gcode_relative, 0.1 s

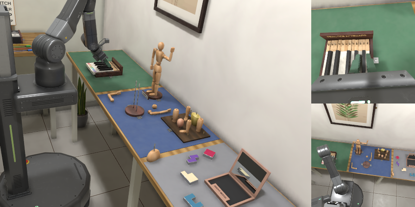R 468 221 72, 63 5 -78, 5 -100 -3, 16. Base. Camera -211 -1418 799, 48 73 -48, 86 -49 13

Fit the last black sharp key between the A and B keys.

G91 G1 X-12.8 Y-0.1 Z12.1 A0.0 B0.0 C0.0 S55.6
